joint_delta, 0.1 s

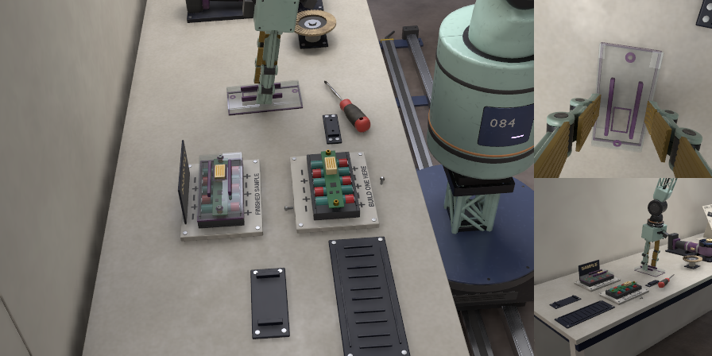R joints 77 23 134 -9 13 19, 148 -568 47, 0 -17 -98, 100 4 0, 66. Torso joints 39. Camera 1418 -556 933, -74 -1 -68, 4 100 -6

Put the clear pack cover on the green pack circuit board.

R501500499502501497460
